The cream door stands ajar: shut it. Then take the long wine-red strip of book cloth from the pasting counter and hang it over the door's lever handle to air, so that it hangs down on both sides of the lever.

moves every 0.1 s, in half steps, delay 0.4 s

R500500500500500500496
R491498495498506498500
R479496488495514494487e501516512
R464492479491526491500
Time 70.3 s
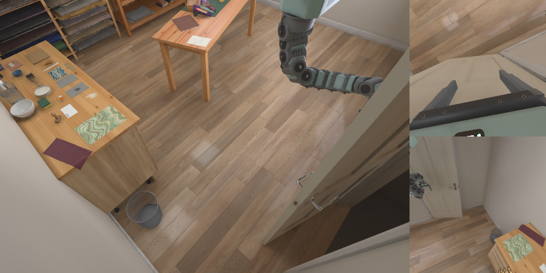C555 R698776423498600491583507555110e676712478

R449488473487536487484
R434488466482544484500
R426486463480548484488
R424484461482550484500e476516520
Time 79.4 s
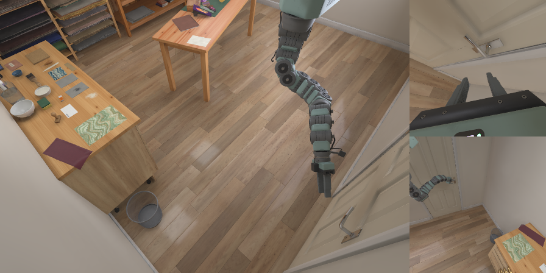C555 R618751343506565424493424435047e633716450

R408478527510552463500
R406478529508550463500
R413482531508550461503
R410484529508550463500
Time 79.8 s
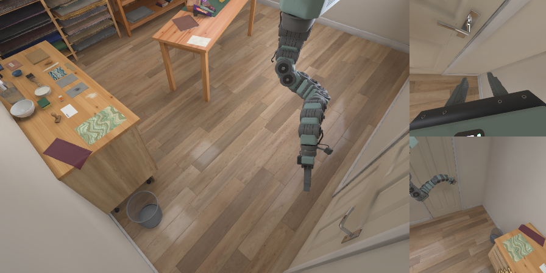C555 R599748349497569428451436441050e630713449

R412482529508550463504
R410480529508550463500
R413482531510548463500
R416484528509546465500
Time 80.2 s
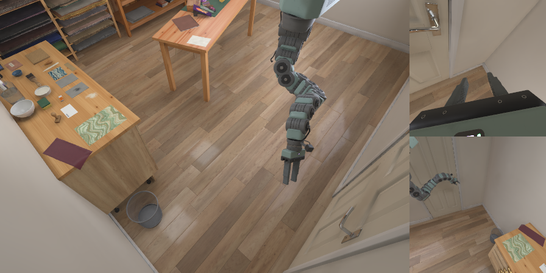C555 R580744355492575434418457462050e621707444

R426484525507542467500
R444486520505534473500
R459492516504522482500e444512479
R481496508503512490500e464520483
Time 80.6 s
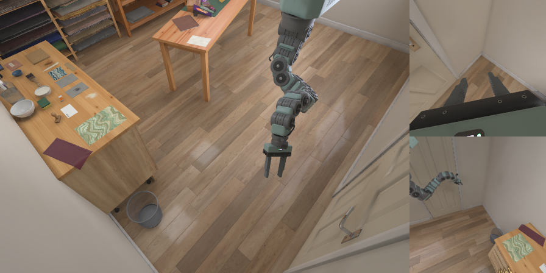C555 R561740362490581443402483493054e608702439

hold
R502500498
hold
hold
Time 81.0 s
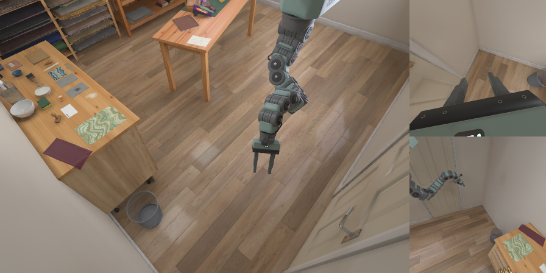C555 R550738366492585447401500515054e594700436

E493497
E472487
E439473
E406458
E382448
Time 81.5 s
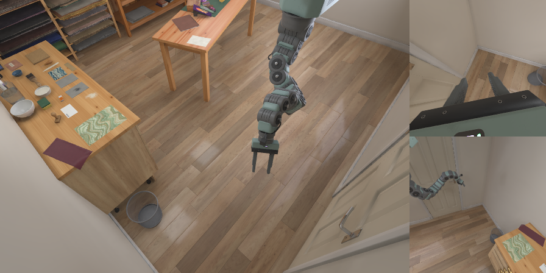C555 R550738365492585448401500516054e592701435

E374444
E383448
E408459
E443474
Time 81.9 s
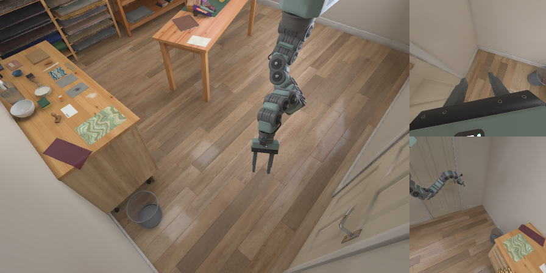C555 R550738365492585448401500516054e592701435

hold
hold
hold
hold
